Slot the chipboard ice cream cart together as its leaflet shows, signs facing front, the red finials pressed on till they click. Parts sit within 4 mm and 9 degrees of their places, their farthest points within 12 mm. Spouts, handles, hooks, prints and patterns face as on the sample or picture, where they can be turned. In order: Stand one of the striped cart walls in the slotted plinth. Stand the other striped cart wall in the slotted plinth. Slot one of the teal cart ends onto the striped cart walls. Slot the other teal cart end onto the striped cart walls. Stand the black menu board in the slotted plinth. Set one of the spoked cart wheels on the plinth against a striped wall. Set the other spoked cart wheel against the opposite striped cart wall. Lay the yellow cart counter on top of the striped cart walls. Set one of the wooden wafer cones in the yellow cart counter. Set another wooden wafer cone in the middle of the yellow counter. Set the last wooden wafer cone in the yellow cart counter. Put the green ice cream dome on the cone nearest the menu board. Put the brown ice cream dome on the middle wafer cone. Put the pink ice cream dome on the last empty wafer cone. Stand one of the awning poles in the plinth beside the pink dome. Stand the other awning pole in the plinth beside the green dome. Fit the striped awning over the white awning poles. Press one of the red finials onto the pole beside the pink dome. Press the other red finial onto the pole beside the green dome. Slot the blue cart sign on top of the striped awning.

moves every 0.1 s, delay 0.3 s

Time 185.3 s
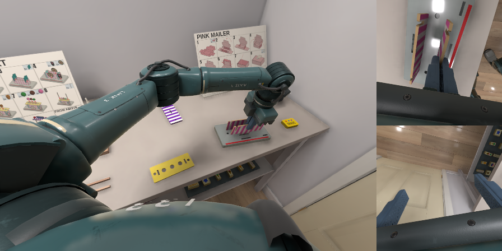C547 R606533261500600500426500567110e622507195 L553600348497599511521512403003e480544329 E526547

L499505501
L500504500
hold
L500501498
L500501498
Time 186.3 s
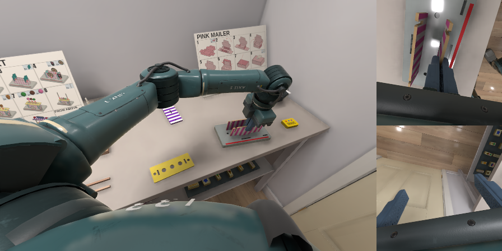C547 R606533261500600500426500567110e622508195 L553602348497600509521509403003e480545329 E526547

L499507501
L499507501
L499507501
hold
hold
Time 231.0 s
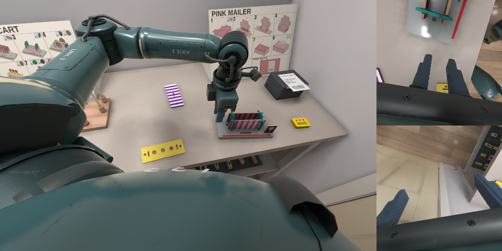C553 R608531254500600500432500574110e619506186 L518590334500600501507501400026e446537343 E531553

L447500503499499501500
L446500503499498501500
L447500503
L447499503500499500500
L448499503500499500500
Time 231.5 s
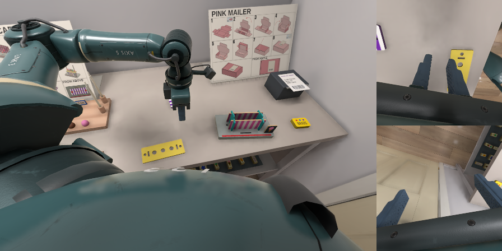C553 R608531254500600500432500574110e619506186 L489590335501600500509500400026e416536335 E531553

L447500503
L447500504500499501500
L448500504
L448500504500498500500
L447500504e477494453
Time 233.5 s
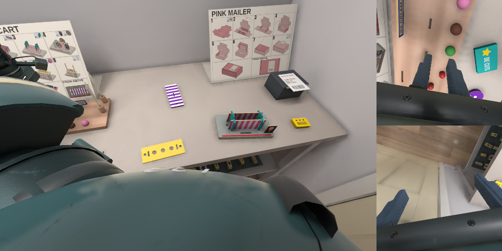C553 R608531254500600500432500574110e619505186 L370589342500600500517500402026e373526267 E531553

L462513503501499501500
L478520503
L491515502500500501500
hold
L500500500
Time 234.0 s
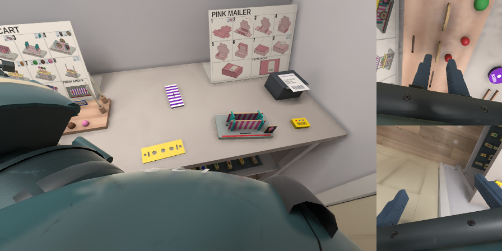C553 R608532254500600500432500574110e619506186 L345593343501600500520500402026e373529273 E531553

hold
L500502500500500500489
L501509499500499500500
L502515498
L502515499501499500500
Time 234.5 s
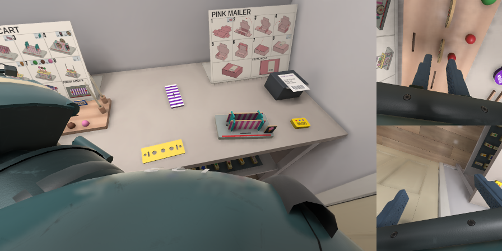C553 R608532254500600500432500574110e619506186 L344596343500600500519500402025e373530275 E531553

L501512500
L500507499
hold
hold
L500500500500500500485
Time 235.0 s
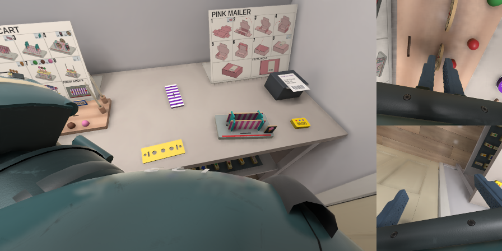C553 R608532254500600500432500574110e619506186 L344602343500600501521501402015e373531275 E531553

hold
hold
hold
hold
hold
L500497500
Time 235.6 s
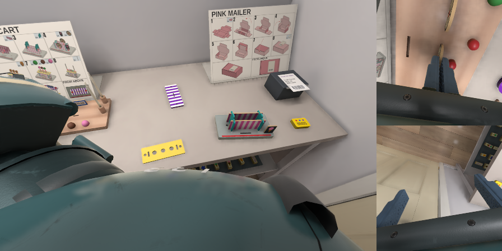C553 R608532254500600500432500574110e619506186 L344603343500600501521501402003e373531274 E531553

L500485500
L502471500e499496496
L512463501e499494493
L525463501499501501500e499493491
L540476501
L550492501499501499500
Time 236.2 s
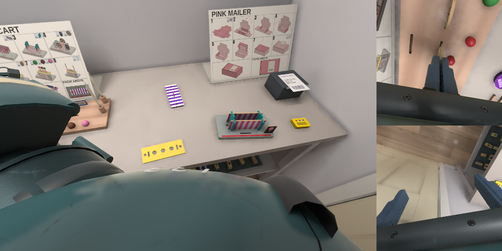C553 R608532254500600500432500574110e619506186 L345596343500600501521501402003e373529273 E531553

L556499501498501499500
L556499501498501499500
L556499501499502499500e500502504
L556499501e501503509
L556499502499501499500e501502513
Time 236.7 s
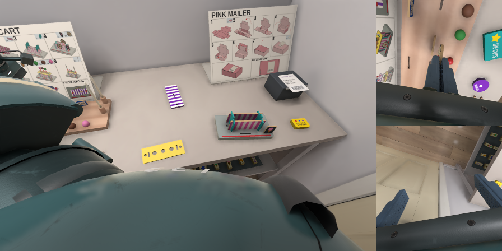C553 R608532254500600500432500574110e619506186 L366586344499600499519499402003e373527269 E531553

L555499501498501499500e502502519
L555498502499502499500e503502523
L555500501e504502525
L556499501499501499500e506504530
L554499501498501500500
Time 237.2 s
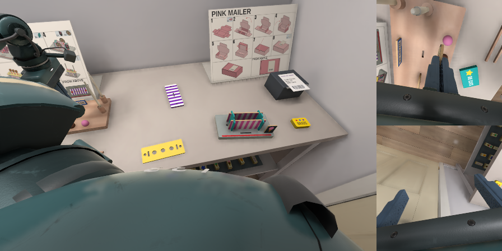C553 R608531254500600500432500574110e619506186 L397585345499600497517498401003e373526275 E531553

L553498502498501500500
L555499501499502499500
L555499501499502499500
L554499502
L554499502499501500500
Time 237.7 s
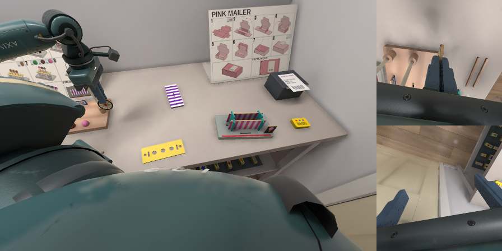C553 R608532254500600500432500574110e619506186 L427584346499600495514495401003e377528292 E531553

L554499502499501500500
L555498502499502500500
L554498502
L554499502499501499500e541502535
L555499502499501499500e545501532
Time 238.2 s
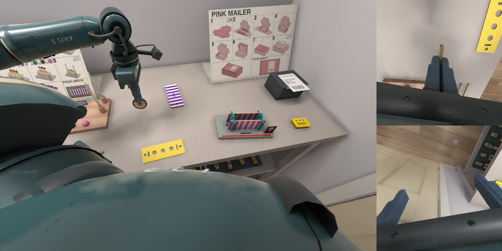C553 R608532254500600500432500574110e619506186 L457584347499600493512494401003e391533315 E531553

L555498502499502500500
L554499502
L554499503500501499500
L555499503500501499500
L554499502499501500500
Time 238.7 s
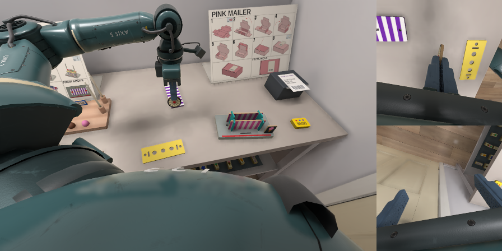C553 R608531254500600500432500574110e619506186 L487583348499600491509491401003e415535335 E531553

L555499502499502500500
L555499503
L554499503500501499500
L554499503500502499500
L553502503500502499500
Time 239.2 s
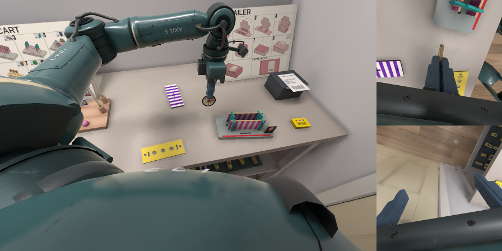C553 R608532254500600500432500574110e619506186 L518583349499599489506489401003e444536343 E531553

L542518503
L528534502
L513539502
L504534502
L500520500
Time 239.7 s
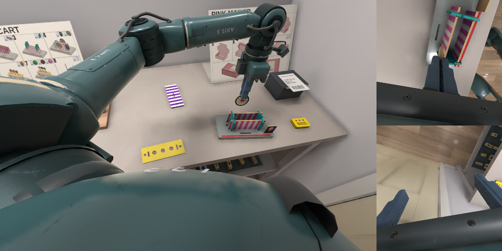C553 R608532254500600500432500574110e619506186 L545585350499599488504488401003e473537340 E531553

L499506500
hold
hold
L500502500499501500500
L500504500
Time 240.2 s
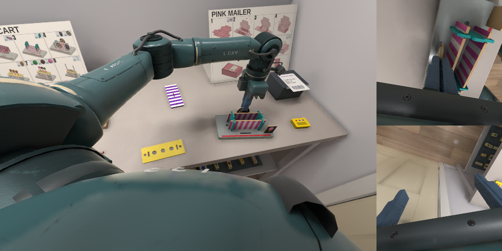C553 R608532254500600500432500574110e619506186 L549599350499599488504488401003e476543338 E531553

L500505500
L500504500
L500502501
L500501502
L500501502
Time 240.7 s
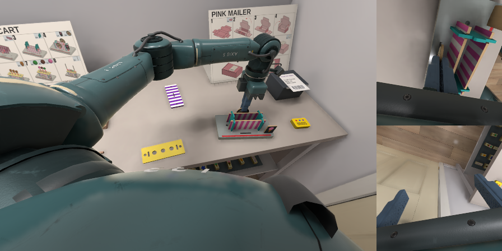C553 R608532254500600500432500574110e619506186 L549601350499599487503487401003e477543337 E531553

L500501502501500500500
L500502499507500500500
L500504496512500500500
L500507496509500500500
L499510498
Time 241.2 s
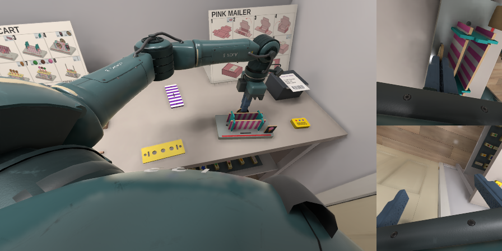C553 R608532254500600500432500574110e619506186 L549601351499599487503487401003e477544337 E531553

L499511499
L499510499
L499507499
hold
hold
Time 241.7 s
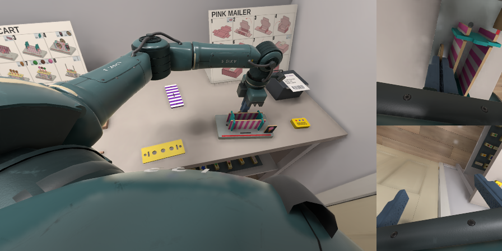C553 R608532254500600500432500574110e619506186 L549603350499600499503499400003e475544338 E531553

L500504499
L500501499499500501510
L500501499499500501507
L500500499500500500500
hold
L500497500
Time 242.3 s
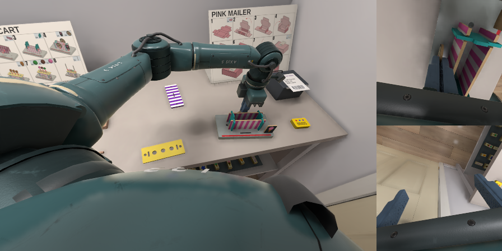C553 R608532254500600500432500574110e619506186 L549603350499600499503499400005e475544338 E531553

L499486501
L496474500500500500517
L480472497
L463477494500499500500
L452487493499498500500
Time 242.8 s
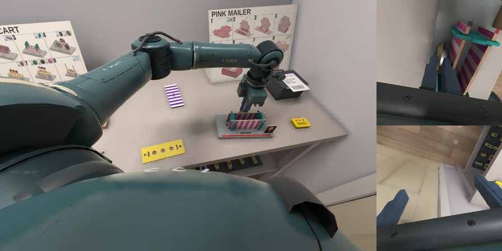C553 R608532254500600500432500574110e619506186 L549601349499600499503499400009e475543338 E531553

L449496492e449495507
L447500492499499501500
L446500492
L446500492499498500500
L446501492
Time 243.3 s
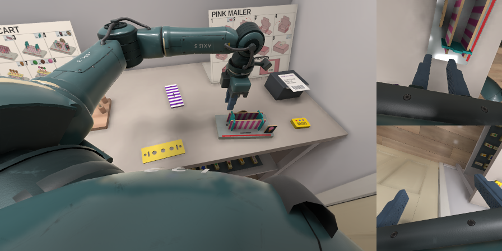C553 R608531254500600500432500574110e619506186 L530591347499600499505499400026e455538343 E531553

L446500491
L447500491500499501500
L447500492500498500500
L448500493499498500500
L448500493
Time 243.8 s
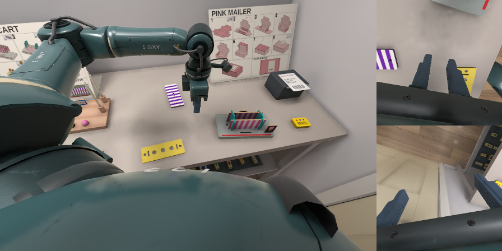C553 R608531254500600500432500574110e619505186 L500590343500600499507499400026e425537339 E531553

L448500493500499501500
L448499495500498500500
L448499497
L448500499500499500500
L448500500
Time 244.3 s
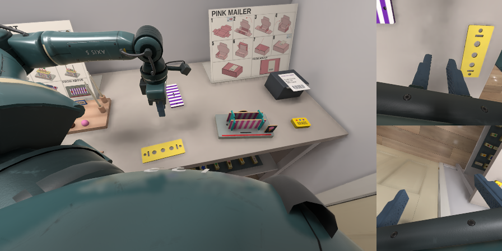C553 R608531254500600500432500574110e619505186 L471590339500600500510500400026e398534323 E531553

L448500502500499501500
L448500503500498501500
L448500505500498500500e485494459
L447500506e488495461
L448499507500499500500e492495467
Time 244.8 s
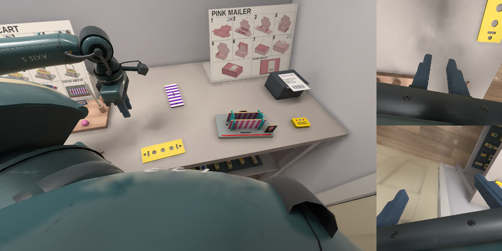C553 R608531254500600500432500574110e619505186 L442590338500600500512500401026e379529297 E531553

L448500506500498500500e495497472
L448500506e496498475
L447500507501499501500e498497481
L447499507501499501500e499498486
L447499506500499501500e499500489
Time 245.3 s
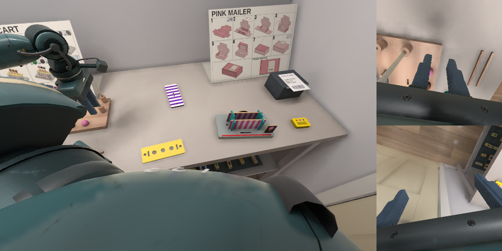C553 R608531254500600500432500574110e619506186 L413590341500600499515499401026e374526277 E531553

L446500506500498501500e499501492
L446501506e500500499
L447501507500499500500e500502502
L450503507500499500500
L464512505501499501500
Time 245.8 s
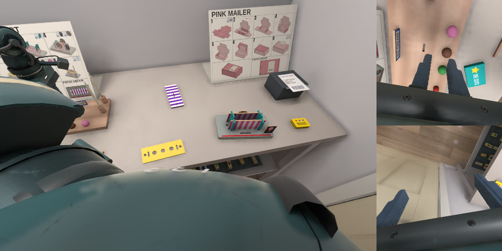C553 R608532254500600500432500574110e619506186 L384590344500600500518500402026e373527270 E531553

L479520502
L491514501
L498505501
hold
hold
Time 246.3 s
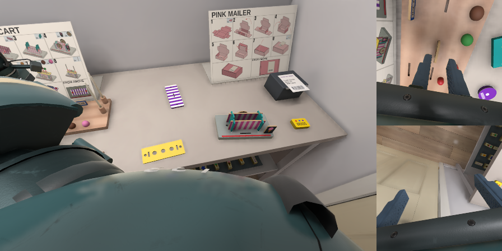C553 R608532254500600500432500574110e619506186 L362595346500600500520500402026e373528272 E531553

L500508501500499500489
L500516502
L500516502
L500512501
L500506500
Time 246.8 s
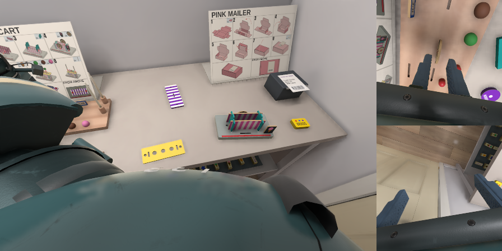C553 R608532254500600500432500574110e619506186 L361598346500600500520500402022e373528273 E531553

L501502500
hold
L500500499500500500485
hold
L500500500
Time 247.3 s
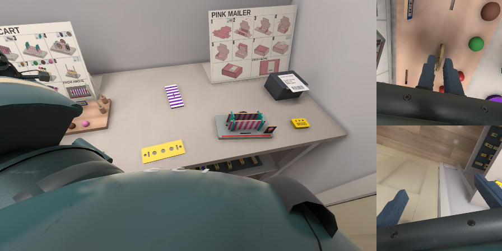C553 R608532254500600500432500574110e619506186 L361603347500600500520500402015e373529275 E531553

hold
hold
hold
L500498500
L501486500e500500494
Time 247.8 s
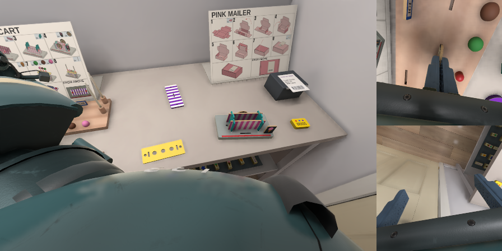C553 R608532254500600500432500574110e619506186 L361603346500600500520500402003e373529274 E531553

L504473500e499500493
L519470499501500500500
L535475497501501500500
L546486495
L552493495500501499500
L554497494501502499500e500502499
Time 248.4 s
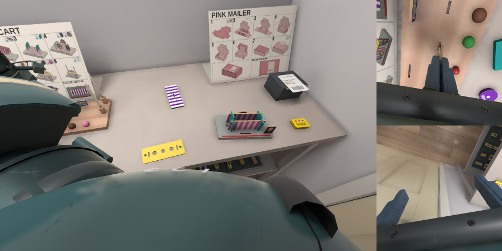C553 R608532254500600500432500574110e619506186 L365594346500600501520501402003e373528272 E531553

L554498494
L553497494
L553497495500502500500
L553498495e502502519
L553498494501502499500e504506523
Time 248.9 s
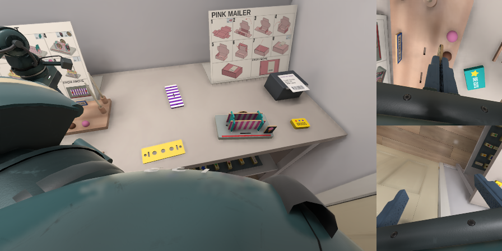C553 R608532254500600500432500574110e619506186 L392589344499600503518503402003e373527270 E531553

L552497494e504507525
L552496495501501500500
L552498495500501500500
L553498494500502500500
L553497494
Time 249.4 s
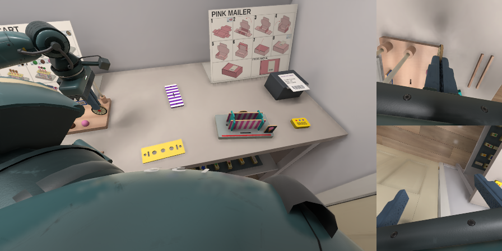C553 R608531254500600500432500574110e619506186 L421587341499600504515504401003e374528281 E531553

L552497495501501500500
L551498495501501500500
L552497495501502500500
L552497495
L553497496501501500500
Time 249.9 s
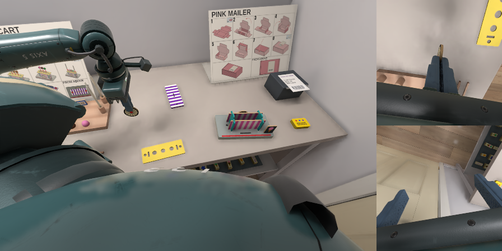C553 R608532254500600500432500574110e619506186 L450586339499600505513505401003e383530304 E531553

L552498496501502500500e549504540
L552498495
L552497495501501500500
L552497495501502500500
L553497496
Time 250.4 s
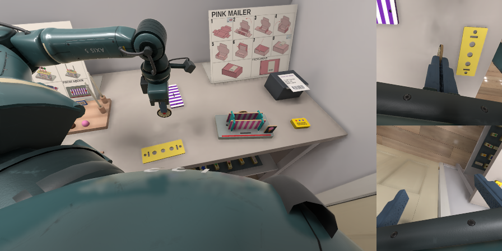C553 R608532254500600500432500574110e619506186 L480585336498600507510507401003e405534329 E531553

L553498496501502499500
L552498496
L553497495501501500500
L553497495502502500500
L553498496
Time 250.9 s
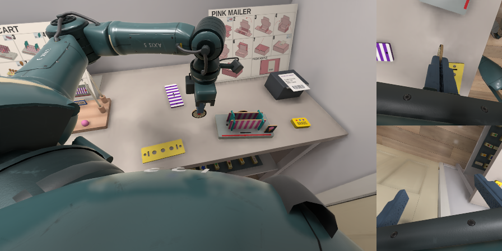C553 R608531254500600500432500574110e619505186 L509583334498600508507508401003e436535342 E531553

L553499496501502499500
L551502496501502499500
L539519497
L524535498
L510539500
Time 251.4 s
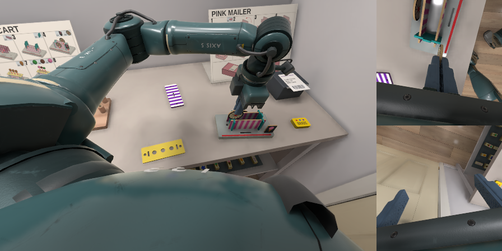C553 R608531254500600500432500574110e619505186 L538582331498600510504510401003e466535341 E531553

L502533500
L500520500
hold
hold
hold
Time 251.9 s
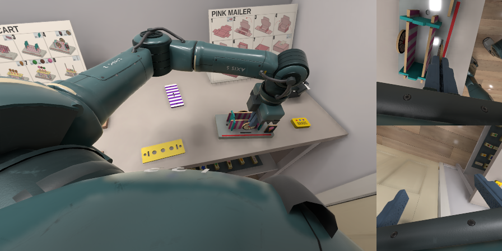C553 R608531254500600500432500574110e619505186 L550597330499599510503510401003e476542338 E531553

L499502501501500500500
L500505501
L500505501501500501500
L500504500
L500502499
L500501498
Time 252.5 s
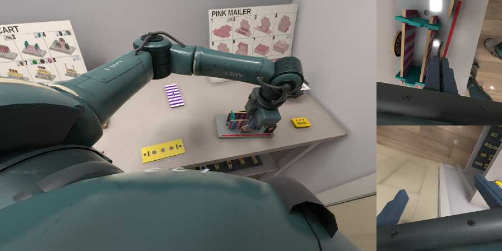C553 R608531254500600500432500574110e619506186 L550599330499599511503511401003e476543338 E531553

L500502498
L500502499498500500500
L500503501493500499500
L500504504488499499500
L500507504491499500500
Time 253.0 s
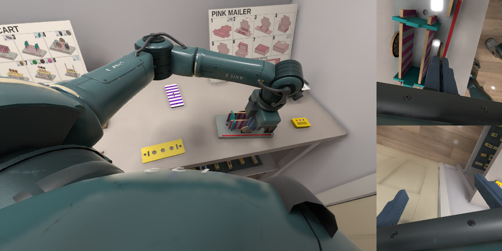C553 R608531254500600500432500574110e619506186 L550600330498599513503513401003e477543337 E531553

L500510503497500500500
L500514502
L500516502
L500517502
hold
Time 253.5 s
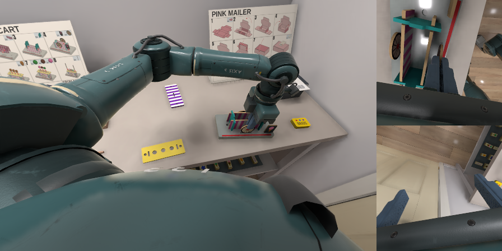C553 R608531254500600500432500574110e619506186 L550600331499600500504500400003e476545338 E531553

hold
L499511502
L499504501
L500499501
L500496501501500500500
L500495500503500500500
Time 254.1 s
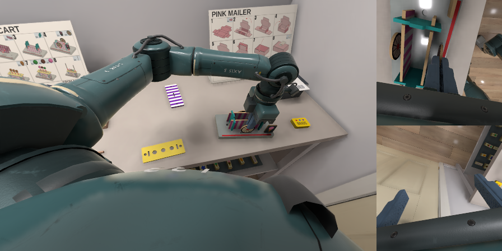C553 R608531254500600500432500574110e619506186 L550600331499600500504500400003e476545338 E531553

L500496498505500500500
L500498498505500500500
L500499498504500500500
L500499498504500500500
L500499498504500501500
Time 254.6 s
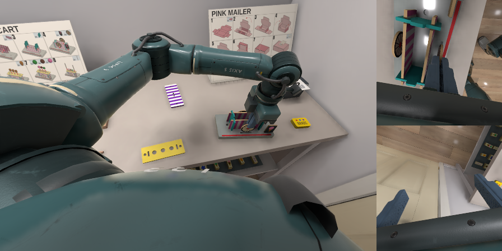C553 R608531254500600500432500574110e619505186 L550598330499600505504505400003e476543338 E531553

L500500499503500501500
hold
hold
hold
L501503501
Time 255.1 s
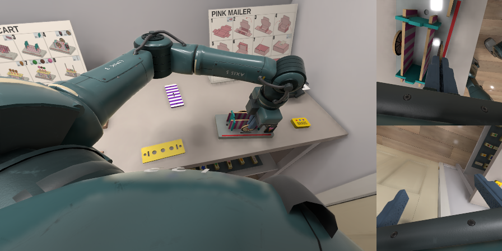C553 R608531254500600500432500574110e619505186 L550598330498599512504512401003e477542338 E531553

L501505502
L501506501
L500505500500500499500
L500503499
L500502499
L500502498
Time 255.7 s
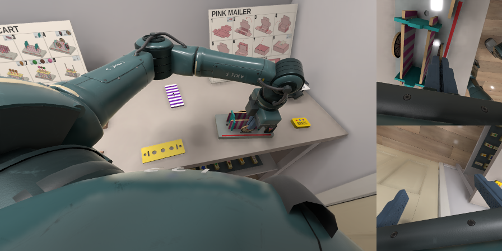C553 R608531254500600500432500574110e619505186 L550600330498599512504512401003e477543337 E531553

L500502498499500500500
L500503501493500500500
L500504504488500500500
L500507504491500500500
L500510502
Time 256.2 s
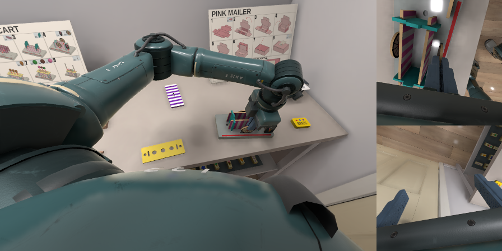C553 R608531254500600500432500574110e619506186 L550600330499599511504511401003e477543338 E531553

L499514501499500500500
L499516501
L499517501
hold
hold
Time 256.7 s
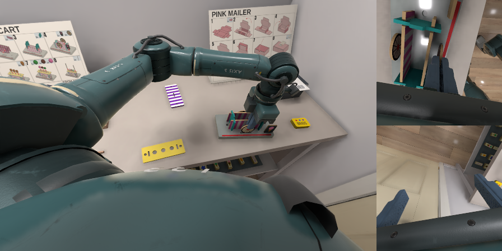C553 R608531254500600500432500574110e619506186 L550600331499600500504500400003e476545338 E531553

L499511501
L499504501
L499499501501500500500
L499496500502500500500
L500494499503500500500
L501496498504500500500
L501499498505500501500
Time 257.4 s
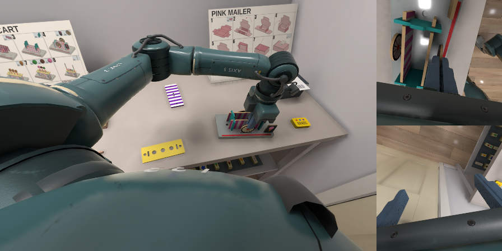C553 R608531254500600500432500574110e619505186 L550600331499600500504500400003e475544338 E531553

L500500499505500501500
L500499498504500500500
L500499498504500500500
hold
hold
